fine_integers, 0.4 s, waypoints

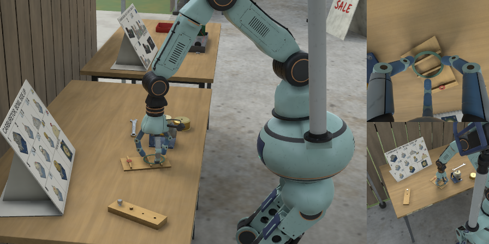R 426 168 32, 0 -1 -100, 65 76 -1, 64, tips 0 -40 147, 35 20 146, -34 19 146. Base. Camera 198 1832 852, 7 -92 -38, -99 -10 4
42574,16770,3198,10907,29453,-89,6370,0,-4028,14691,3469,1952,14620,-3436,1944,14623,0,0,0

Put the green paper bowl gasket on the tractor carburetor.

42583,16777,2637,10907,29454,-94,6403,0,-4023,14649,3495,1960,14625,-3465,1952,14628,-16,-2,0
